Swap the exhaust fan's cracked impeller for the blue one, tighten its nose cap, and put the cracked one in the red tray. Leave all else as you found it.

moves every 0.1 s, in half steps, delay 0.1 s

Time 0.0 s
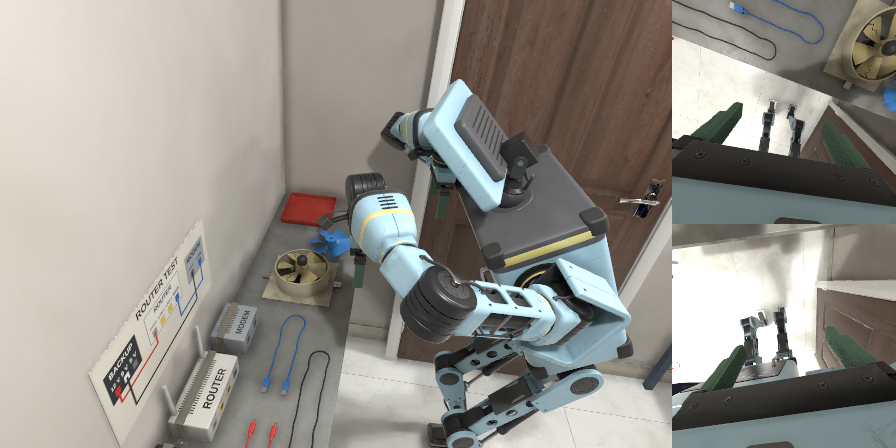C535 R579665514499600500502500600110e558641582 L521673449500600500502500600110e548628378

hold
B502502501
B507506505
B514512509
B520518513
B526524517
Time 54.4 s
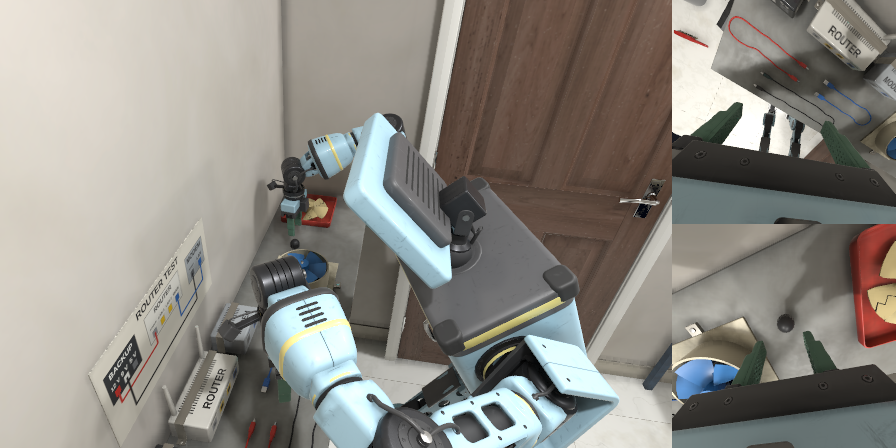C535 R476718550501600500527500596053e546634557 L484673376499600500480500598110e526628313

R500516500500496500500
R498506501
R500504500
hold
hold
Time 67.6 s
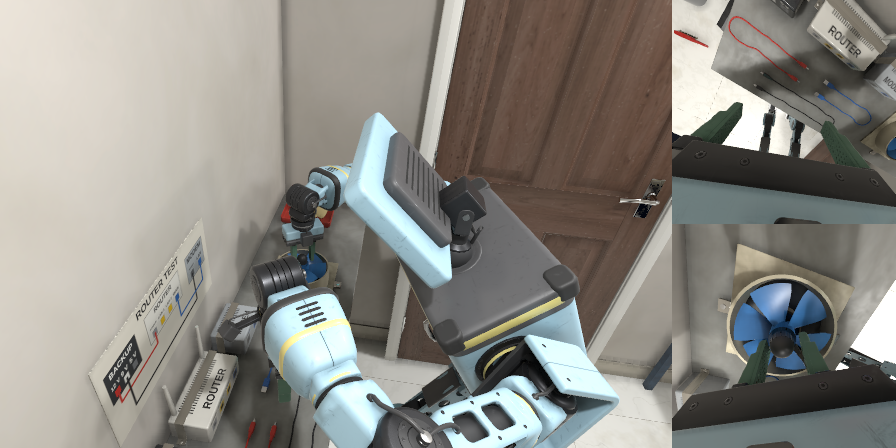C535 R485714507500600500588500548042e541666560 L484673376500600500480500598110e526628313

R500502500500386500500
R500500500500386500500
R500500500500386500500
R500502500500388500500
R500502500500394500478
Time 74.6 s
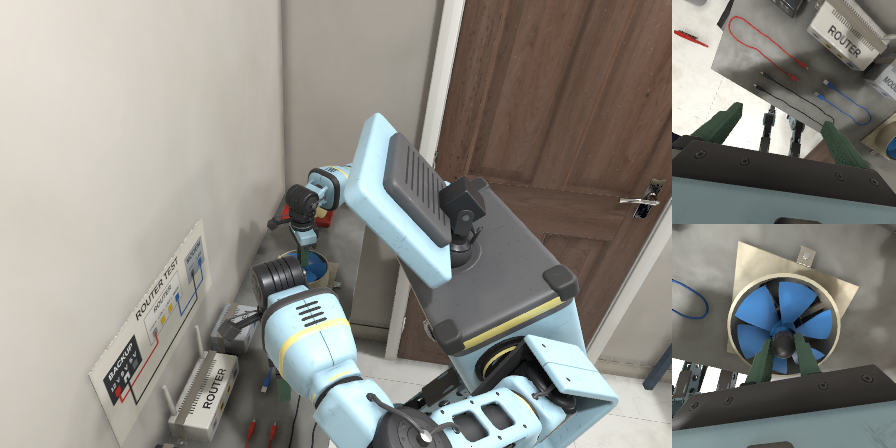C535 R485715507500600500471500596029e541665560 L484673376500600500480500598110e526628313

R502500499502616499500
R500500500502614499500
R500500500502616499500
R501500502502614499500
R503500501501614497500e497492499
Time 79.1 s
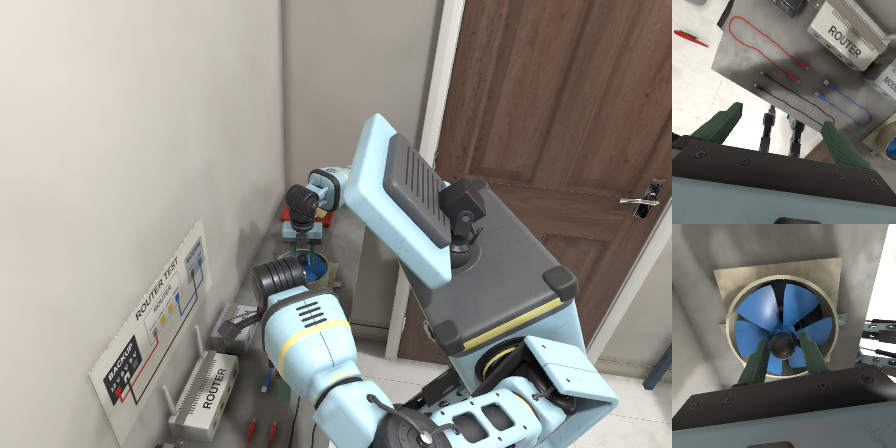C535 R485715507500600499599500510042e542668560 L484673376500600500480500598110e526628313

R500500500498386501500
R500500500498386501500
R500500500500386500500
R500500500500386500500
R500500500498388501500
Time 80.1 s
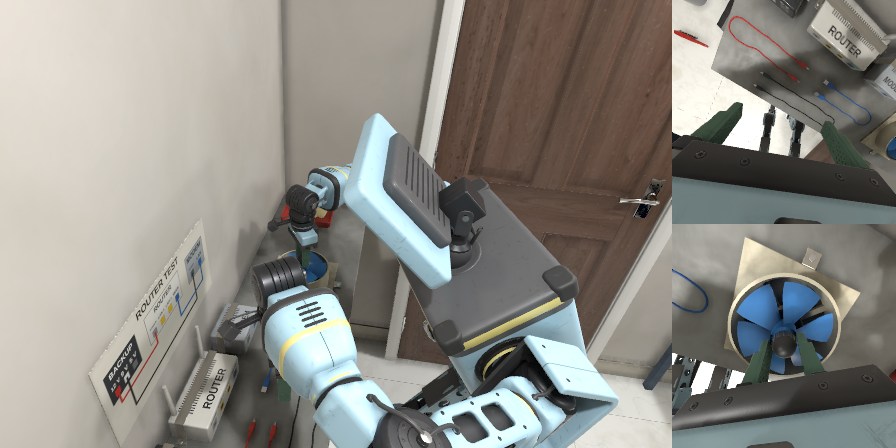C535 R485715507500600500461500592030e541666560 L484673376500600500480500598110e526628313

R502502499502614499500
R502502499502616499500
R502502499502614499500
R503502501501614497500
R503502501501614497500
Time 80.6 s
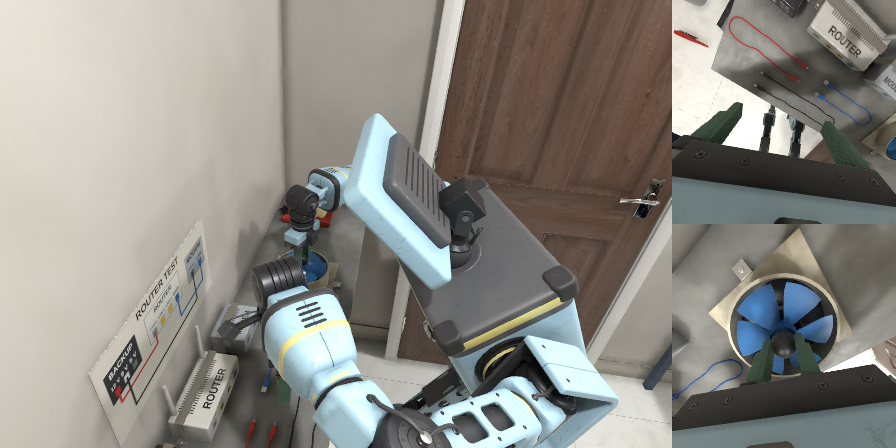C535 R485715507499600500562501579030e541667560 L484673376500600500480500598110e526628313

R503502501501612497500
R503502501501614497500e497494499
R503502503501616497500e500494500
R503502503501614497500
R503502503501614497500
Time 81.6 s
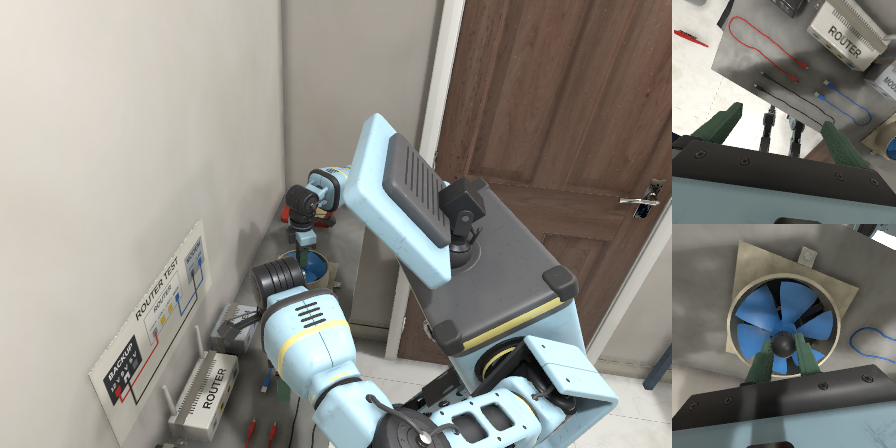C535 R484715507499600500529500404030e542667560 L484673376500600500480500598110e526628313

R506500500499614498500
R506500500499614498500
R506500500501614497500
R504500499501614497500
R504502499499614498500
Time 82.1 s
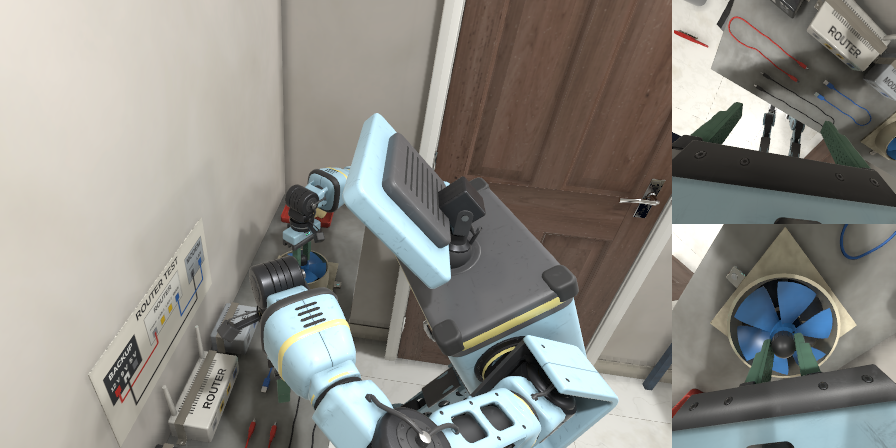C535 R485715507499600500428499430030e542668560 L484673376500600500480500598110e526628313

R504500499499614498500
R504500499501614497500
R504500499499606498500
R504500499499564498500
R502500499499522498500
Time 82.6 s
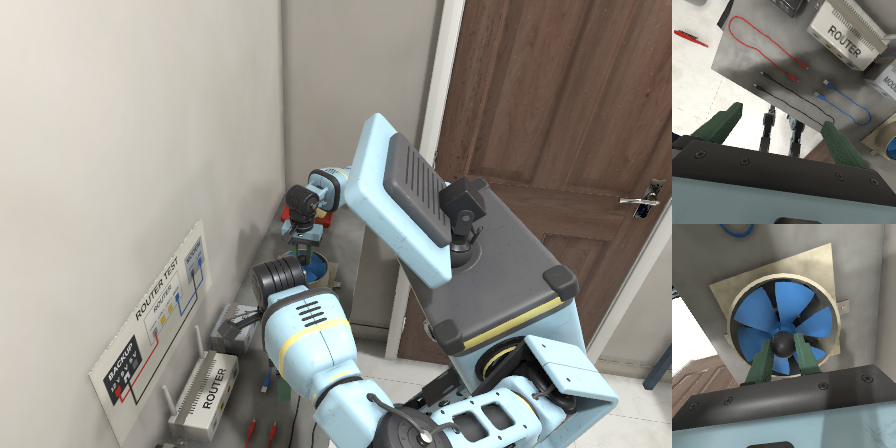C535 R485715507499600500404499529030e542669560 L484673376500600500480500598110e526628313

hold
hold
R502500499499452498512
R502500499499402498500
R500500500499386498500
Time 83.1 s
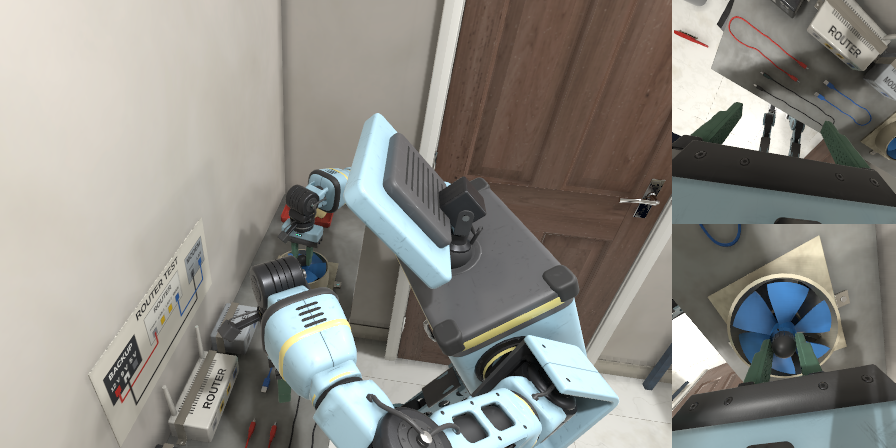C535 R485715507499600500403499525039e542669560 L484673376500600500480500598110e526628313

R500500500498386501500
R500500500498386501500
R500502500498386501500
R500498500500386500500
R500500500500386500500
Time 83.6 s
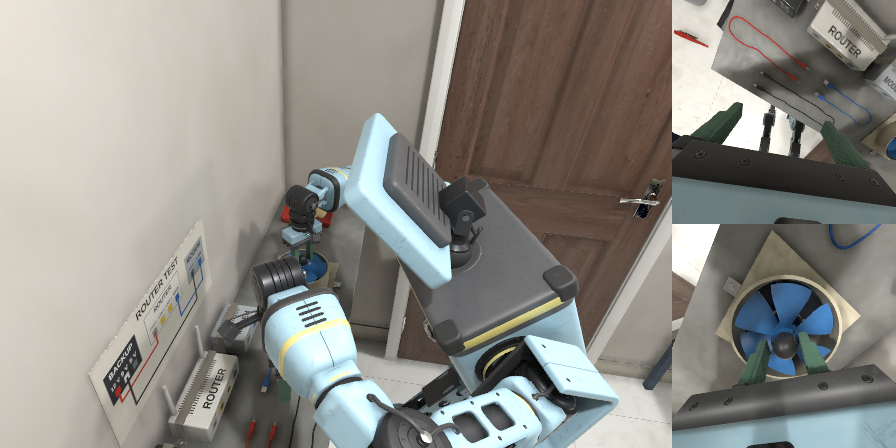C535 R485715507500600500433500425042e542668560 L484673376500600500480500598110e526628313

R500500500498386501500
R500500500498386501500
R500500500498386501500
R499500498498388501500
R500500500498388501500
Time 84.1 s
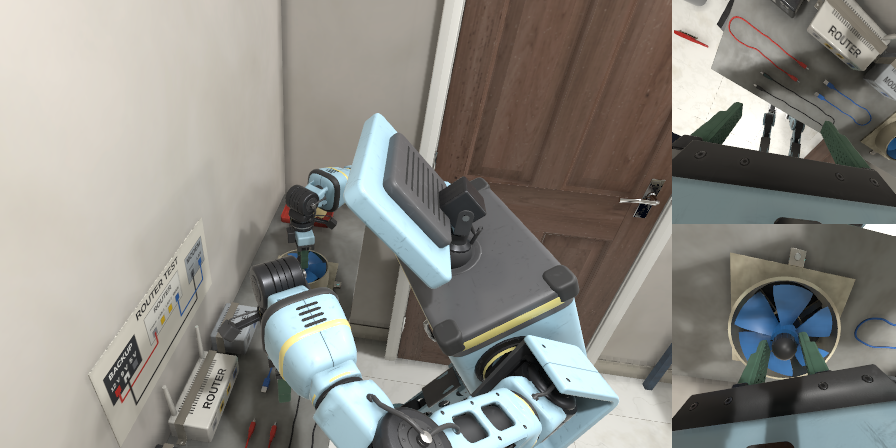C535 R485715507500600500536500407042e542667560 L484673376500600500480500598110e526628313

R500500500500386500500
R500500500500386500500
R500500500498386501500
R500502500498386501500
R500500500498386501500
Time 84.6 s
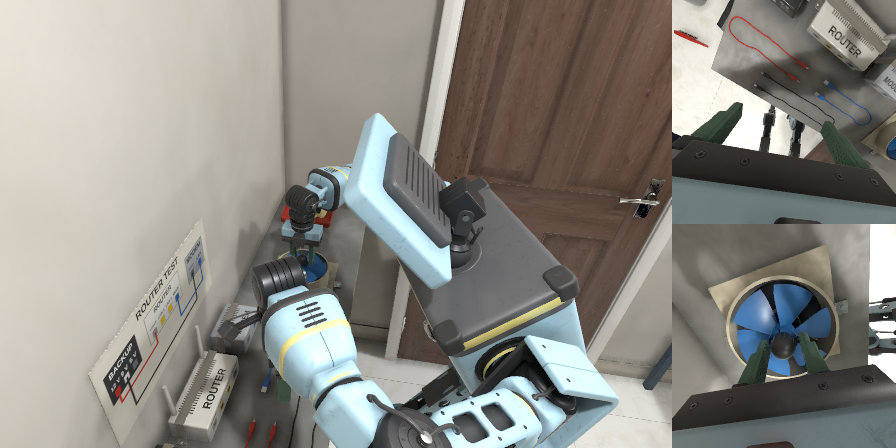C535 R485715507500600500599500488042e541667560 L484673376500600500480500598110e526628313

R500498500498386501500
R500500500500386500500
R500500500500386500500
R500500500498386501500
R500500500498388501500
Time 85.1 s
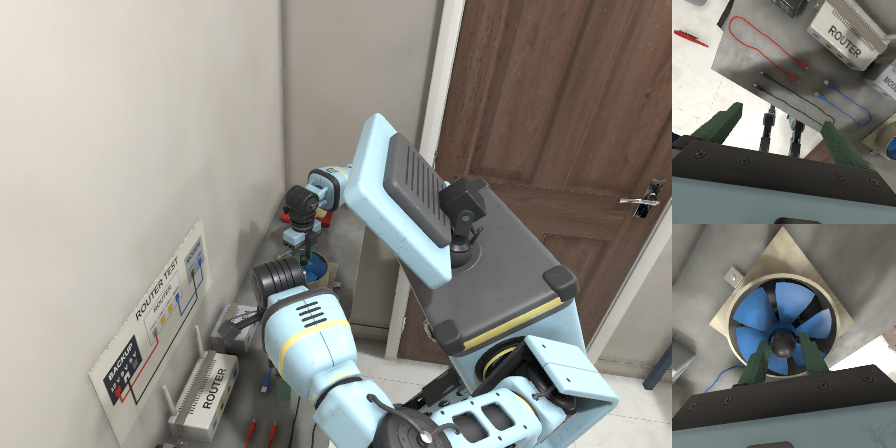C535 R485715507500600500556500583042e541666560 L484673376500600500480500598110e526628313

R500500500500386500500
R500500500500386500500
R500500500498394501500
R500500500498434501500
R500500500500478500500
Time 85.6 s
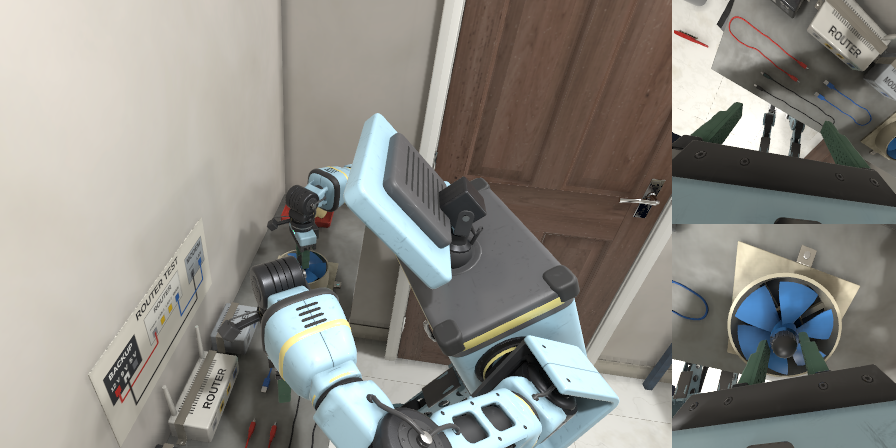C535 R485715507500600499455500589042e542667560 L484673376500600500480500598110e526628313

hold
hold
R500500500500544500478
R500500500502588499500
R500500500502604499500
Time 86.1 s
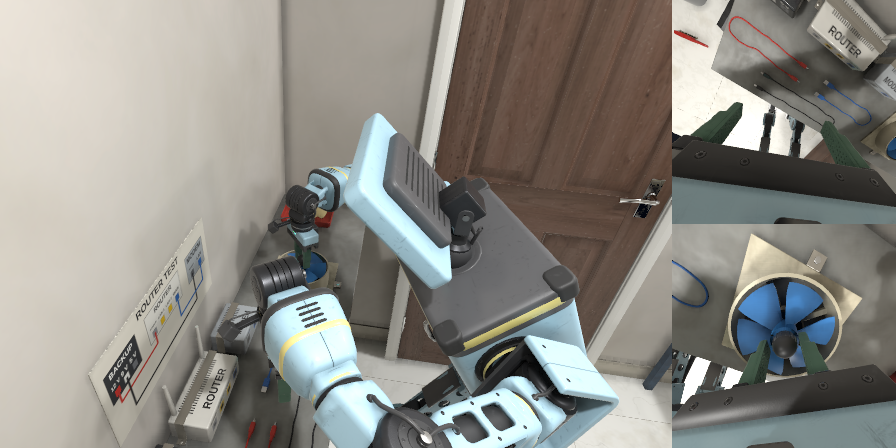C535 R485715507500600499458501591035e542667560 L484673376500600500480500598110e526628313

R502500499502604499500
R502500499502604499500
R502500499502604499500
R502500499502602499500
R503500501502604499500
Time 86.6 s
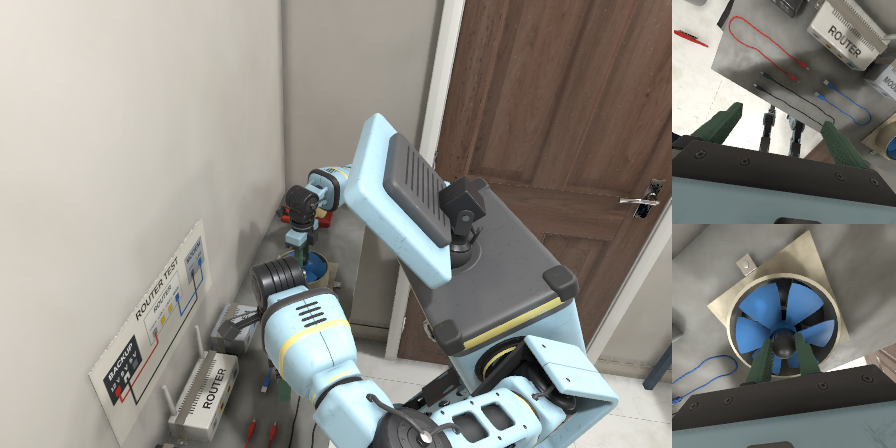C535 R485715507500600499553501585030e541666560 L484673376500600500480500598110e526628313

R503500501502604499500
R503500501501604497500
R503500501501604497500e498488501
R503500501501604497500
R503500503501604497500
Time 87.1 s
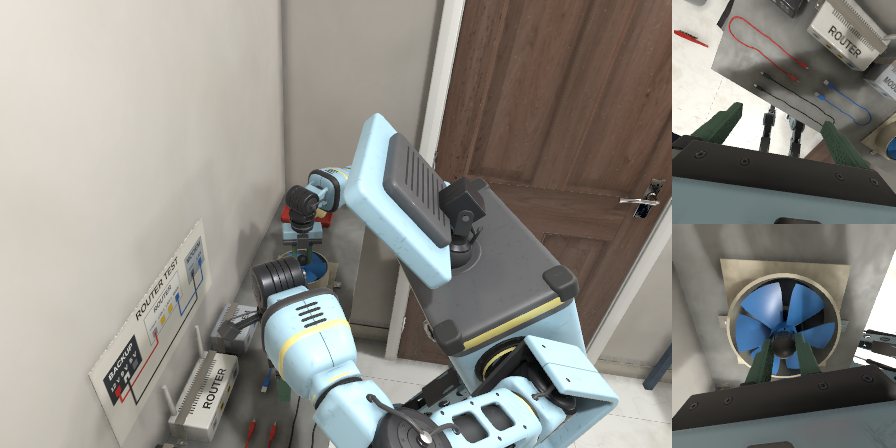C535 R485715507499600499600501502030e541667560 L484673376500600500480500598110e526628313

R503500503501600497500
R505500502501584497500
R505500502501564497500
R505500502501554497500
R504500501501554497500
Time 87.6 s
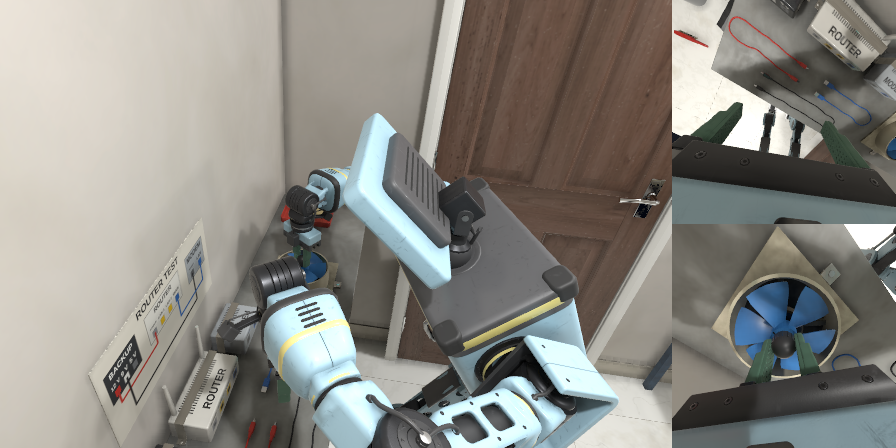C535 R485716507499600500572501431030e542668560 L484673376500600500480500598110e526628313

R505500502499554498500
R505500502499552498500e499498498
R504500501501540496500
R504500501501528497500
R500500500501488502500
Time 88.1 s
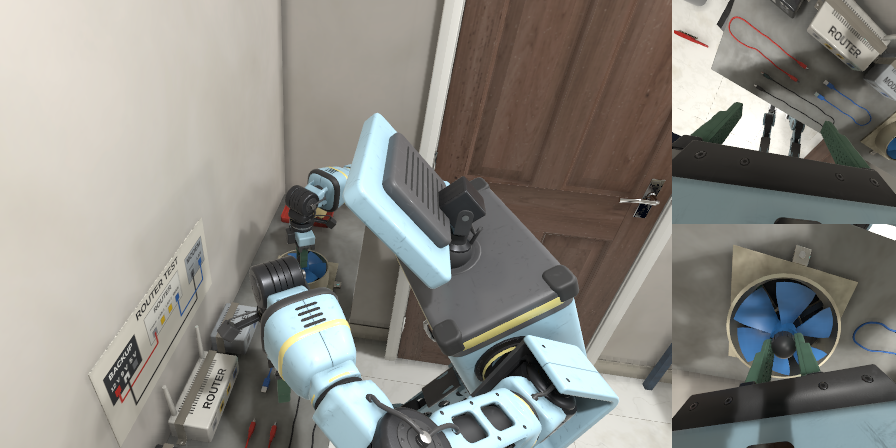C535 R485716507499600500530500405030e541665560 L484673376500600500480500598110e526628313

R500500500
hold
hold
hold
R500500500500498500521
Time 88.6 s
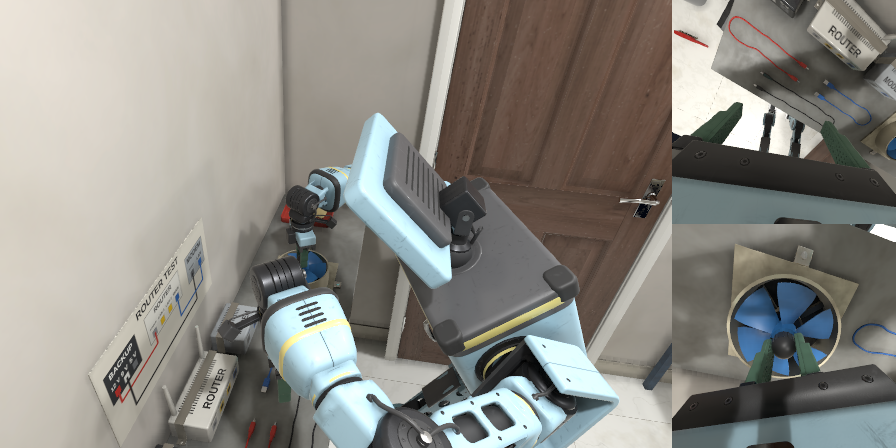C535 R485716507498600500534501406030e542666560 L484673376500600500480500598110e526628313

hold
hold
hold
R500484500499500498500
R500458500
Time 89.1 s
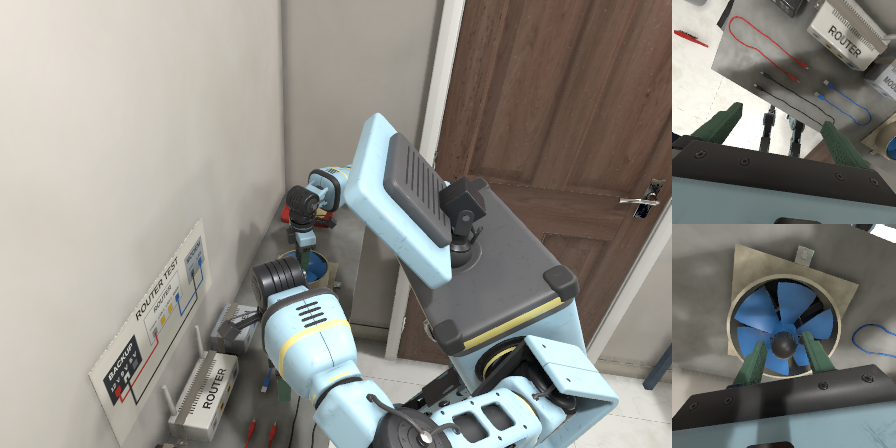C535 R485716507498600500535501406051e542666560 L484673376500600500480500598110e526628313

R504436511499500498513
R515426531e513552500
R522436545499500498525e519560500
R525462546e523548500
R524480545e531524504
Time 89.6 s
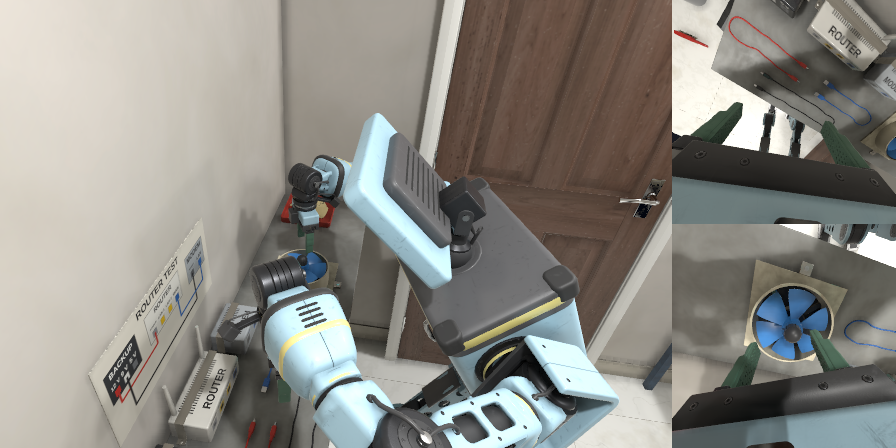C535 R488700513500600499535499406078e543673560 L484673376500600500480500598110e526628313

R522488543502502499500e536502506
R522490543e542488511
R524490545e546484511
R527492548502500499503e549488508
R527492552e551490506
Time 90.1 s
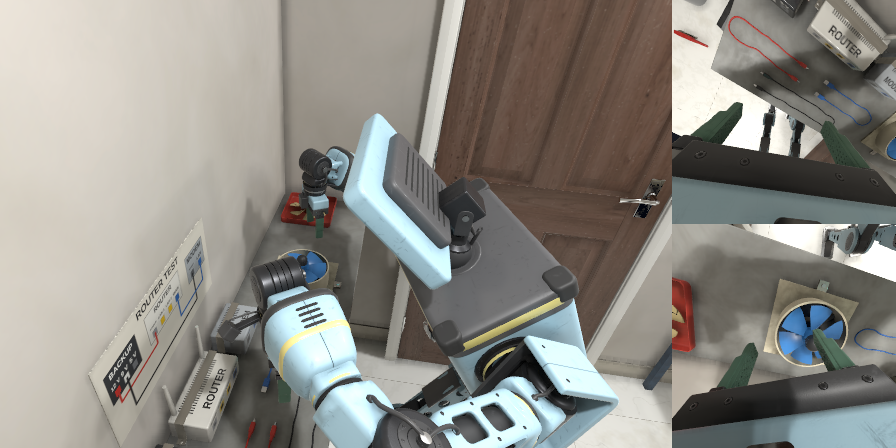C535 R494696525500600499534499406078e554674562 L484674376500600500480500598110e526629313

R527496554e554492504
R529496551e549494502
R526496550e542496500
R518500534e527498499
hold
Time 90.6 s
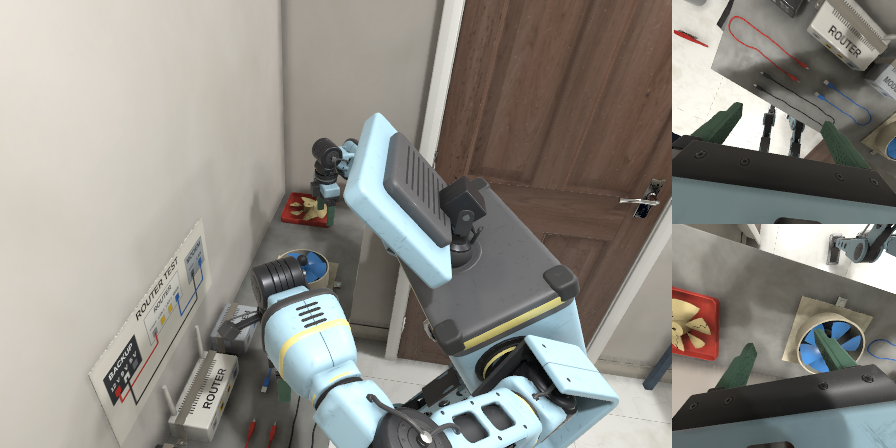C535 R502694539500600499535500406081e568673562 L484673376500600500480500598110e526628313

hold
hold
hold
hold
hold
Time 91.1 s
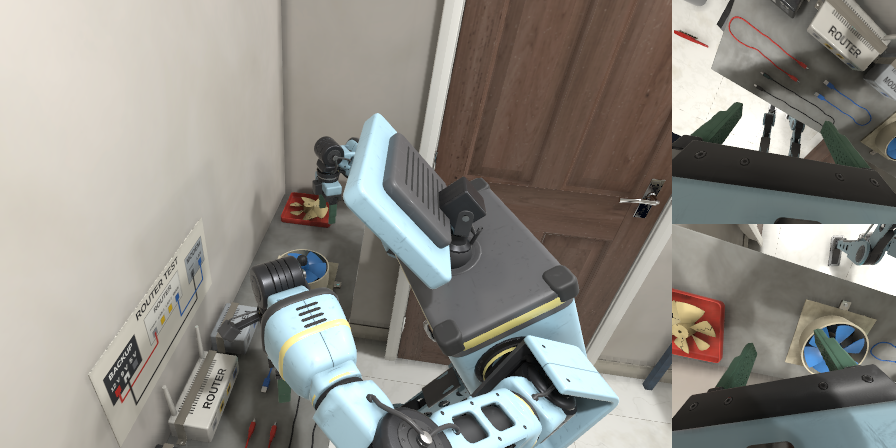C535 R503695540500600500535500406081e569673562 L484673376500600500480500598110e526628313

hold
hold
hold
hold
hold
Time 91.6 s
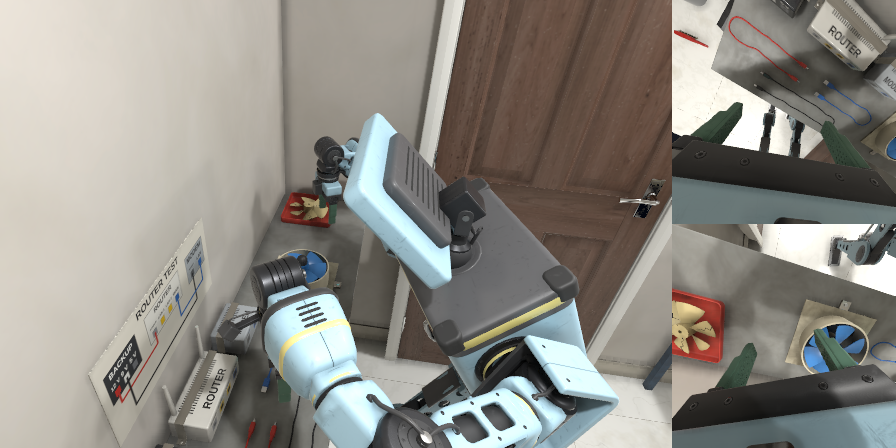C535 R503695540500600500534500406081e569673562 L484673376500600500480500598110e526628313

done
